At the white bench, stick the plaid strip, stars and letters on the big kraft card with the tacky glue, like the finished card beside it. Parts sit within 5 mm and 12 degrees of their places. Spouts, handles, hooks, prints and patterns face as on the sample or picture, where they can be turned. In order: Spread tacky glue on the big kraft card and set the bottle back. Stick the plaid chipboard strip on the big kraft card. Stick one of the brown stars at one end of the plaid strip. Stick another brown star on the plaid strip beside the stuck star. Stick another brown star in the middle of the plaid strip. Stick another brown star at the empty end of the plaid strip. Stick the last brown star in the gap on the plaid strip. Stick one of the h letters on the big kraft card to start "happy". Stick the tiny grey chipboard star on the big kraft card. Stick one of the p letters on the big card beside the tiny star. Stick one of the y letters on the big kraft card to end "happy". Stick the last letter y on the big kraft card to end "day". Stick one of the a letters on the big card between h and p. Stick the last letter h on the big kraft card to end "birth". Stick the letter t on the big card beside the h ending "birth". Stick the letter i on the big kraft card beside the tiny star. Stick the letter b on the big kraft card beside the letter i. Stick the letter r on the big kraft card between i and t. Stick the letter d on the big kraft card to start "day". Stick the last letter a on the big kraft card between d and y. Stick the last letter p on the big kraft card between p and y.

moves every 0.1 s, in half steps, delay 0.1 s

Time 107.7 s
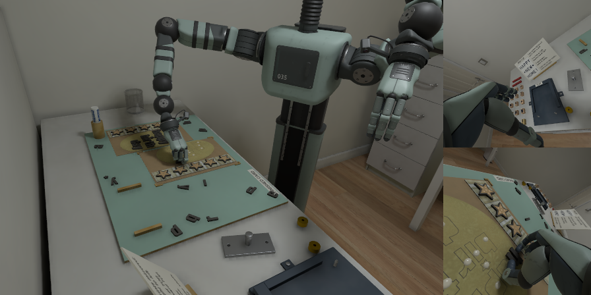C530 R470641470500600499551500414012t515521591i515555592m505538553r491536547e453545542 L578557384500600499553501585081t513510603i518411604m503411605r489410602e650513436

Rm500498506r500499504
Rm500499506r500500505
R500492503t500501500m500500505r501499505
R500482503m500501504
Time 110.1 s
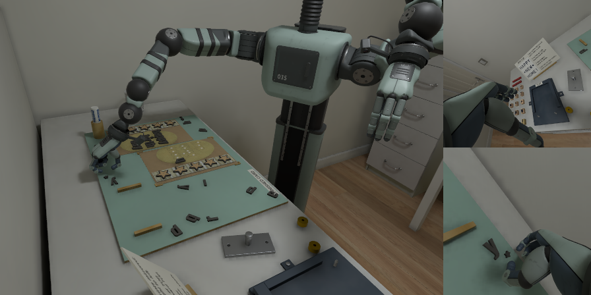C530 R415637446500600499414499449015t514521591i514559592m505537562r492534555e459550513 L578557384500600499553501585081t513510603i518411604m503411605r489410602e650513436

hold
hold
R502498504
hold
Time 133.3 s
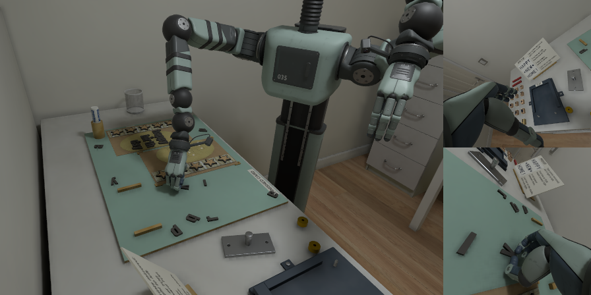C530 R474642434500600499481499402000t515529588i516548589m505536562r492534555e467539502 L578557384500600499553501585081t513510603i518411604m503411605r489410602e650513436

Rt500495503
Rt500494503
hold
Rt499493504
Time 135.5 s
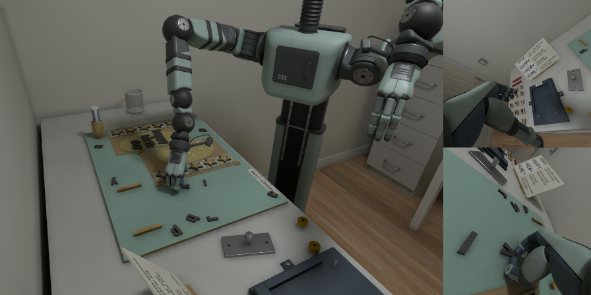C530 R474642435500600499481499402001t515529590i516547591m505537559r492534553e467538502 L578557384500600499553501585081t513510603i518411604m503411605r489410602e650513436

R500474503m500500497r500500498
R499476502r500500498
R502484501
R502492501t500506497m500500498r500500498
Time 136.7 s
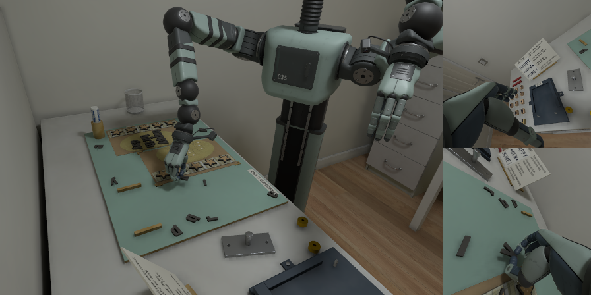C530 R472637441500600499454499411001t515529590i516547591m505538552r492536547e468532504 L578557384500600499553501585081t513510603i518411604m503411605r489410602e650513436

R491498548502562501500e515504477
R491498551500564500500
R491498551500564500500
R491498551500564500500
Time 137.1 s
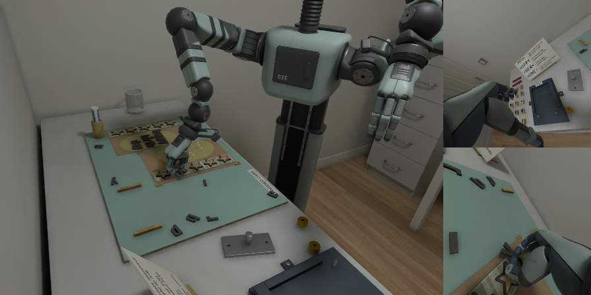C530 R470636452500600499419500441001t515529590i516547591m505538552r492536547e472533498 L578557384500600499553501585081t513510603i518411604m503411605r489410602e650513436

R491498551502564501500
R490498550500564503500
R490498550499564502500e526502472
R491500551500564500500e529492475
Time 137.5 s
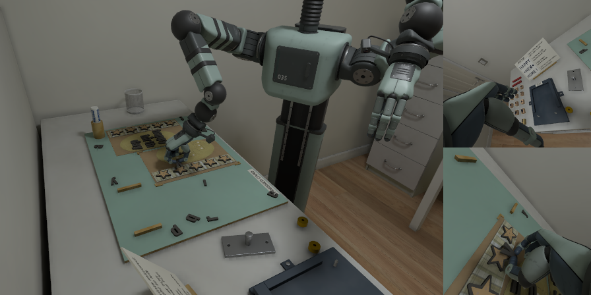C530 R468636461500600500402499480001t515529590i516547591m505538552r492536547e476534494 L578557384500600499553501585081t513510603i518411604m503411605r489410602e650513436

R490498553500564500500e526490479
R491498551500564500500e522488484
R490498550500564500500e510494493
R490498550500564500500e503496500
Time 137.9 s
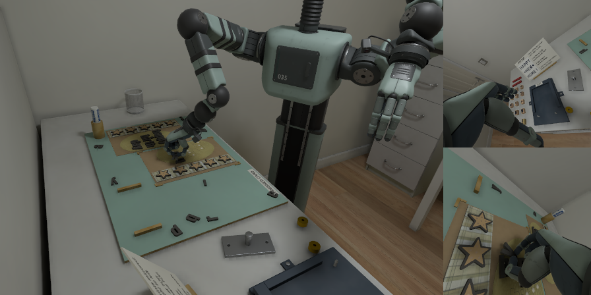C530 R466636473500600500406500533001t515529590i516547591m505538552r492536547e481532489 L578557384500600499553501585081t513510603i518411604m503411605r489410602e650513436

R488498552500564500500e496498505
R491498551500562500500e482506514
R491498551500562500500
R491500548500560500500
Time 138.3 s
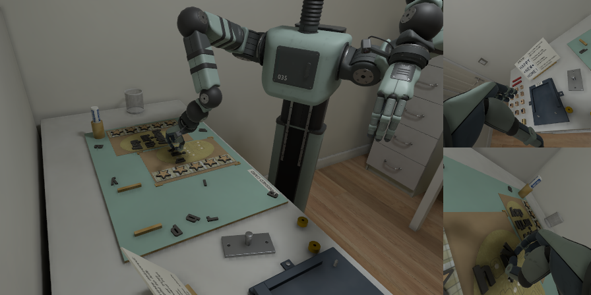C530 R464636483500600500428500569001t515529590i516547591m505538552r492536547e479531491 L578557384500600499553501585081t513510603i518411604m503411605r489410602e650513436

R492500547500554500500e480502520
R493500540500546500500e489496514
R497504528500532500500e489504512
R498512516500520500500
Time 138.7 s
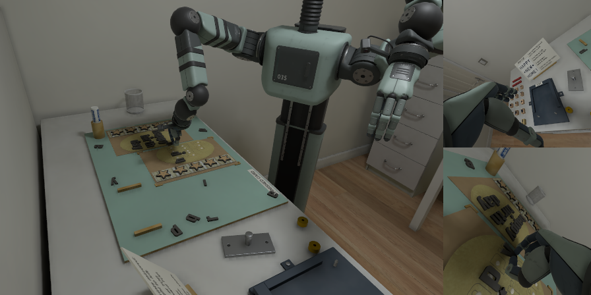C530 R462636493500600500465500594001t515529590i516547591m505538552r492536547e474532497 L578557384500600499553501585081t513510603i518411604m503411605r489410602e650513436

R498518509500510500500
R499520504500504500500
R500516503
R500512503
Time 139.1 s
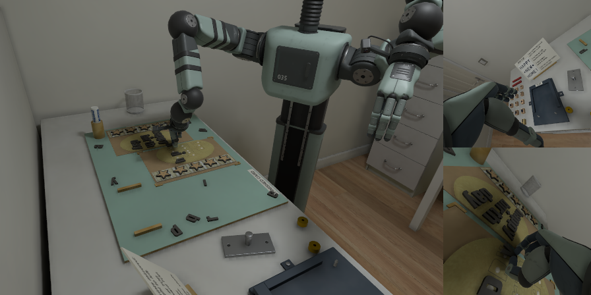C530 R462640494500600500472500596001t515529590i516547591m505538552r492536547e472536497 L578557384500600499553501585081t513510603i518411604m503411605r489410602e650513436

hold
hold
hold
R502500501
Rt500504498i501495497
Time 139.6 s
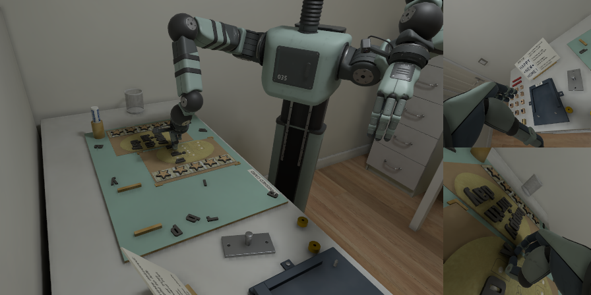C530 R462641494500600500471500596001t515529590i516547591m505538552r492536547e472536496 L578557384500600499553501585081t513510603i518411604m503411605r489410602e650513436

Rt500501499i500498499
Rt500499500i500501500
hold
Rt500499500i500502500
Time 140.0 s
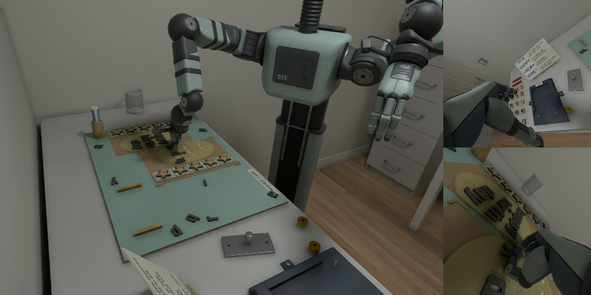C530 R462641494500600500471500596002t515528590i516548591m505538552r492536547e472537496 L578557384500600499553501585081t513510603i518411604m503411605r489410602e650513436

Rt500499500
Rt500497500i500503500
Ri499505500m500499504r500499503
Rm500500505r500499504
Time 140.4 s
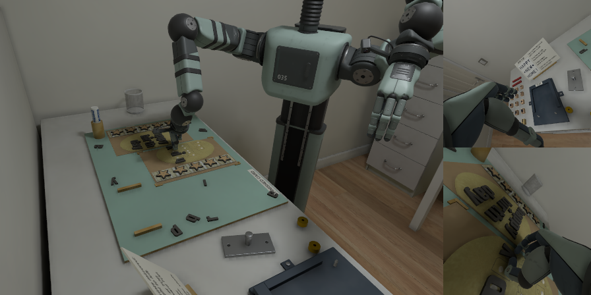C530 R462641494500600500471500596006t515526590i515551591m505538553r492536548e472537496 L578557384500600499553501585081t513510603i518411604m503411605r489410602e650513436

Rm500500505r500499504
R500498503m500500505r500499505
R500488503m500499504r500499504
R500478503m500500502r500499503
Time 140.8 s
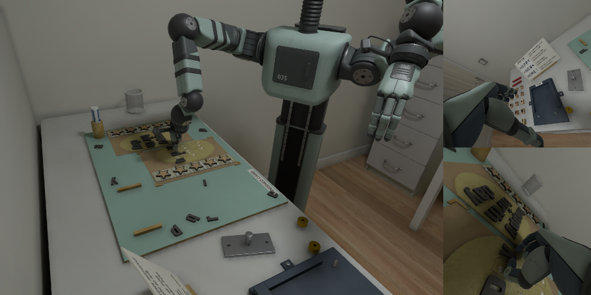C530 R462641494500600500471500596008t515525590i515554591m505537560r492534554e472536497 L578557384500600499553501585081t513510603i518411604m503411605r489410602e650513436

R500474503m500500502r500500502
R499472502
R499476502
R502482501m500500501
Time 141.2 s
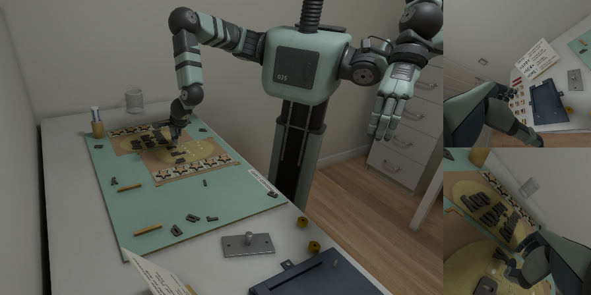C530 R462635494500600500471500596008t515525590i515554591m505537561r492534555e473532498 L578557384500600499553501585081t513510603i518411604m503411605r489410602e650513436

hold
hold
hold
R490500493500492500500
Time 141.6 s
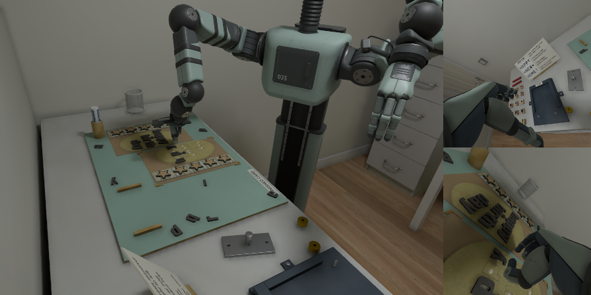C530 R462634494500600500471500596008t515525590i515554591m505537562r492534555e473531499 L578557384500600499553501585081t513510603i518411604m503411605r489410602e650513436

R480500480500480500500
R471500465500470500500
R465502453500460500500
R452504441499448502500
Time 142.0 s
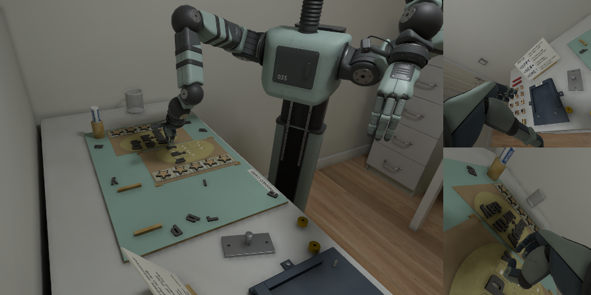C530 R456634487500600500451500587008t515525590i515554591m505537562r492534556e477531494 L578557384500600499553501585081t513510603i518411604m503411605r489410602e650513436

R445504433498440499500
R442502428498436499500
R439502426499436502500
R439502426499436502500
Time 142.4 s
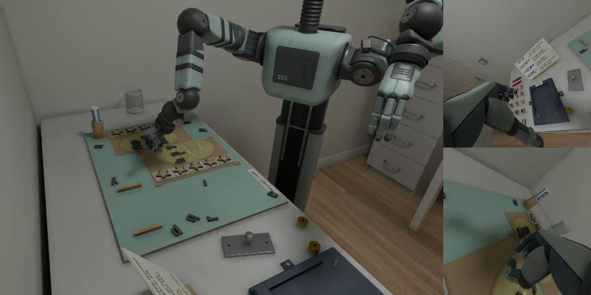C530 R445635473500600500420500561008t515525590i515554591m505537562r492534556e480532490 L578557384500600499553501585081t513510603i518411604m503411605r489410602e650513436

R440504427500434500500
R440504427500434500500
R443504429498438499500
R447502437498444499500
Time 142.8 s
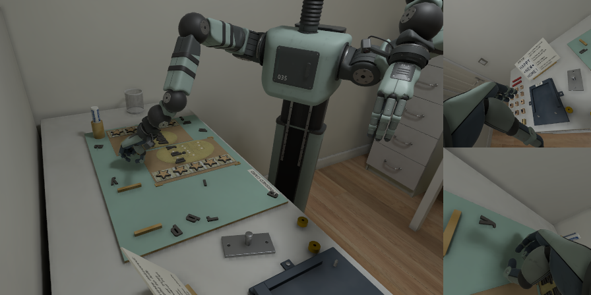C530 R430636454500600500400500510008t515525590i515554591m505537562r492534556e481536488 L578557384500600499553501585081t513510603i518411604m503411605r489410602e650513436

R456502449497454500500
R467502460497464500500
R476502472500472500500
R485500481500482500500
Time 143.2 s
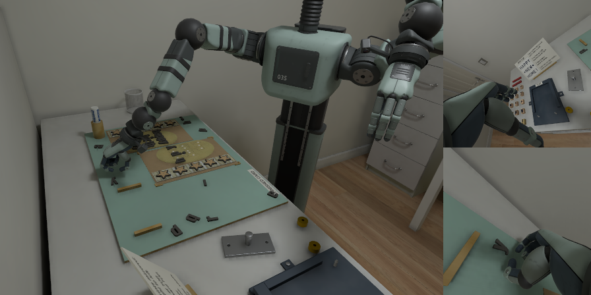C530 R422637444500600500402500481008t515525590i515554591m505537562r492534556e479539489 L578557384500600499553501585081t513510603i518411604m503411605r489410602e650513436

R490500490498488499500
R495498496
hold
hold
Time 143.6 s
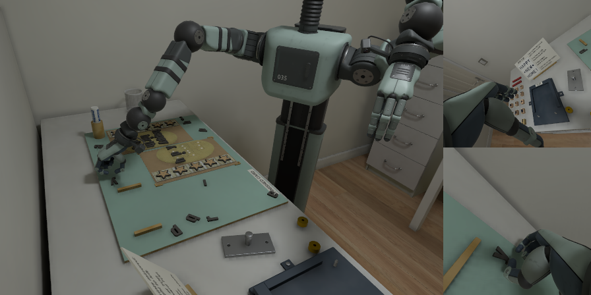C530 R421637442500600500403500476008t515525590i515554591m505537562r492534556e478540489 L578557384500600499553501585081t513510603i518411604m503411605r489410602e650513436

hold
hold
R500510503
R500520503
R502524501
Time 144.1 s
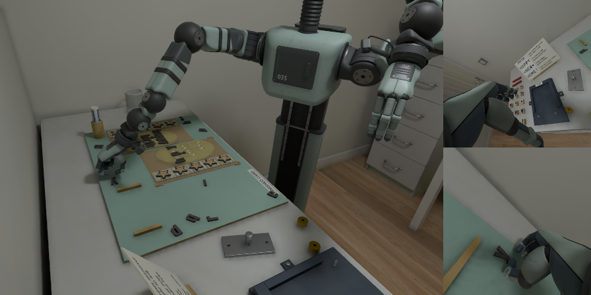C530 R421639442500600500403500476008t515525590i515554591m505537562r492534556e478542489 L578557384500600499553501585081t513510603i518411604m503411605r489410602e650513436

R502520501499500502500
R502516501
R502510501
R500504503
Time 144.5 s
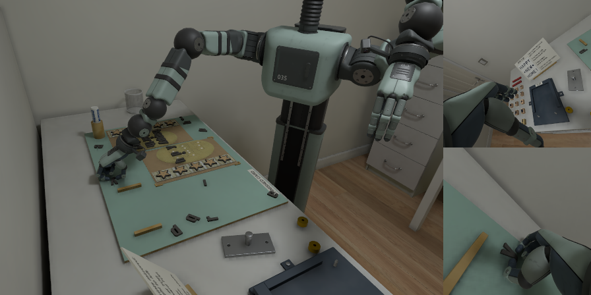C530 R421643442500600499403500476008t515525590i515554591m505537562r492534556e478546488 L578557384500600499553501585081t513510603i518411604m503411605r489410602e650513436

hold
Ri500500501
hold
Rt500501501i500499501
Rt499505501i500496501
hold
Ri501495500
Rt500502500i500495500
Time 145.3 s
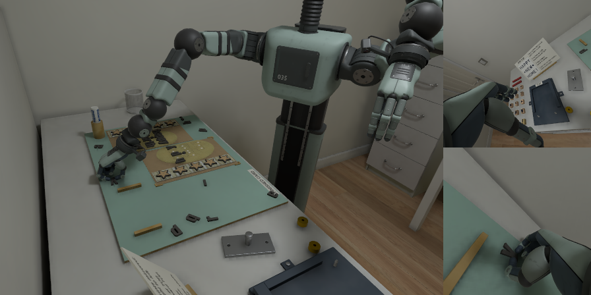C530 R421643442500600499403499476002t514529591i515550592m505537562r492534556e478546488 L578557384500600499553501585081t513510603i518411604m503411605r489410602e650513436

Rt500502499i500495500
Rt501499499i500499499
Rt501502498i501498498m500500498r500500498
Rt501505497i501496497m500500497
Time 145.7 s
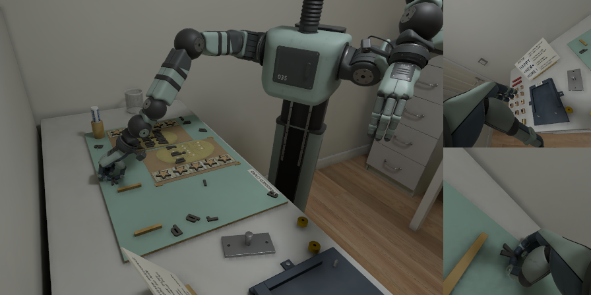C530 R421643442500600499403499476001t514529590i515548591m505537562r492534555e478546488 L578557384500600499553501585081t513510603i518411604m503411605r489410602e650513436

Rr500500497
Rt501506498i501495498m500500497
R502494501r500500498
R502488501m500500497r500500498
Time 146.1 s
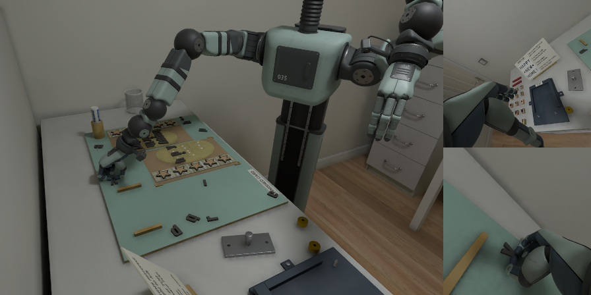C530 R421643442500600499403500476000t515530590i516548591m505537558r492534552e478545488 L578557384500600499553501585081t513510603i518411604m503411605r489410602e650513436

R500478503i500494498r500500498
R500472503
R500476503t500506497m500500498r500500498
R499482502i501493497m500500498r500500498
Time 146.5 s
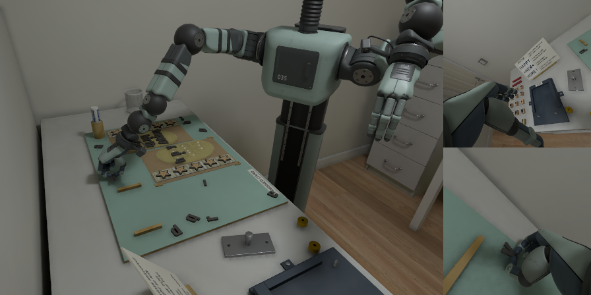C530 R421638442500600499403500476000t515529590i515547592m505537556r492534550e478542489 L578557384500600499553501585081t513510603i518411604m503411605r489410602e650513436

hold
R500496503m500501498r500501498
hold
hold
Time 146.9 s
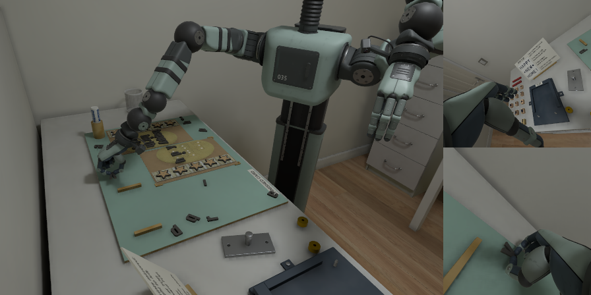C530 R421637442500600499403500476000t515529590i515547592m505537553r492535548e478541489 L578557384500600499553501585081t513510603i518411604m503411605r489410602e650513436

R512498514500508500500
R525498527500516500500r499501499
R538498539500524500500
R548498552500532500500
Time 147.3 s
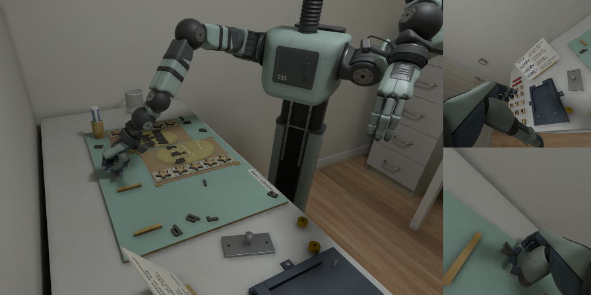C530 R426637447500600499401500487000t515529590i515547592m505538553r491536547e479537489 L578557384500600499553501585081t513510603i518411604m503411605r489410602e650513436

R561496562500540500500
R568498569500544500500
R570498573502546501500
R571498575503548500500
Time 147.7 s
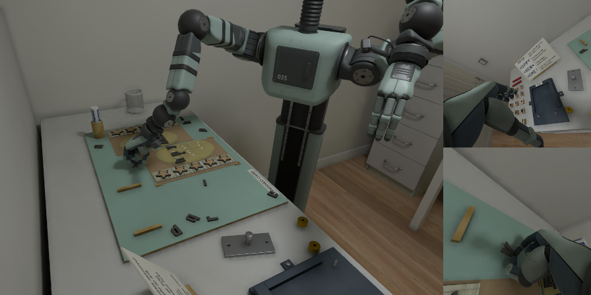C530 R440637461500600499402500519000t515529590i515547592m505538553r491536546e482532489 L578557384500600499553501585081t513510603i518411604m503411605r489410602e650513436

R573498576501550498500
R571498575500550500500
R573498576500550500500
R571498575500548500500
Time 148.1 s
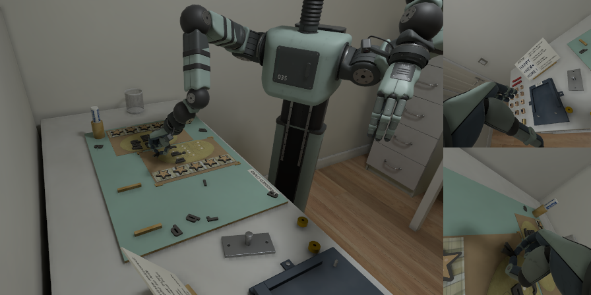C530 R456636477500600499415500553000t515529590i515547592m505538553r491536546e483529490 L578557384500600499553501585081t513510603i518411604m503411605r489410602e650513436

R571498575500548500500
R571500575501548498500
R571500575501548498500
R570498573500548500500
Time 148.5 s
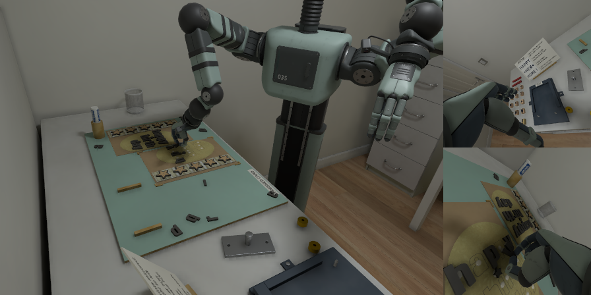C530 R472636493500600500440500580000t515529590i515547592m505538553r491536546e480529492 L578557384500600499553501585081t513510603i518411604m503411605r489410602e650513436

R562498564500542500500
R550502553498534499500t499506498i502493496
R535508537498524499500
R521514521500514500500
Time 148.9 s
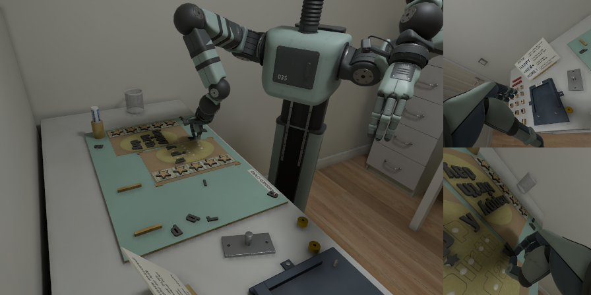C530 R483636504500600499461501592001t515529591i516547592m505538553r491536546e477529495 L578557384500600499553501585081t513510603i518411604m503411605r489410602e650513436

R510518510501506498500
R504520505501502498500
R500518503
R500514503
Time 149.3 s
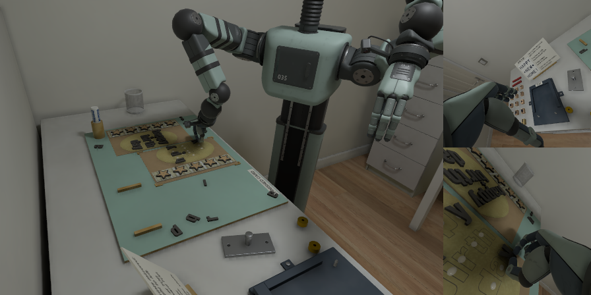C530 R485641506501600500466500594001t514529591i517546592m505538553r491536546e476534493 L578557384500600499553501585081t513510603i518411604m503411605r489410602e650513436

hold
hold
hold
R499498502500502500500
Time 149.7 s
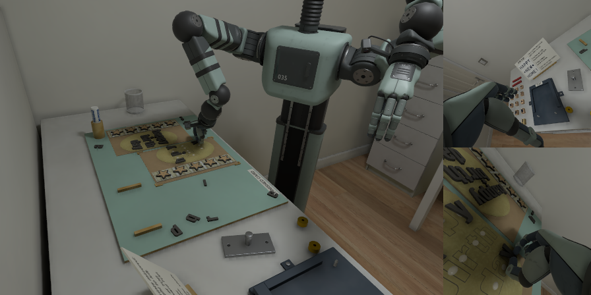C530 R485641506500600500465500594001t514529591i517547592m505538553r491536546e476534493 L578557384500600499553501585081t513510603i518411604m503411605r489410602e650513436

R499494502500506500500
R500494503500510500500
R500496503500514500500t502507496
R500498503499512502500e486506512
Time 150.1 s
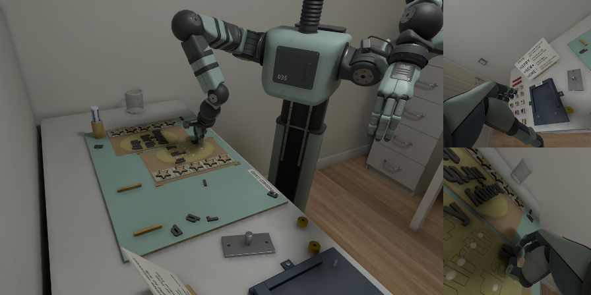C530 R485641506500600500472500596001t514529591i517546592m505538553r491536546e475534495 L578557384500600499553501585081t513510603i518411604m503411605r489410602e650513436

R499500504499510502500
R499504504
R500506503
R502504501
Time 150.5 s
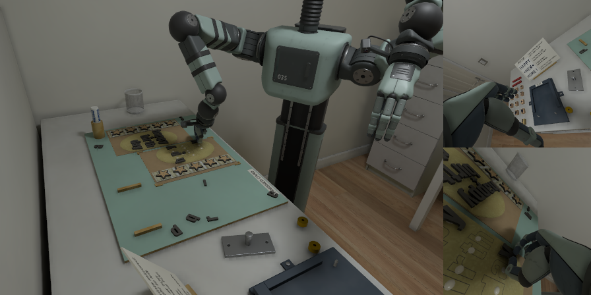C530 R484641506500600499477501597001t515529591i517546592m505538553r491536546e473535496 L578557384500600499553501585081t513510603i518411604m503411605r489410602e650513436

hold
hold
Rt501505497i500495497
Rt500502499i500498499
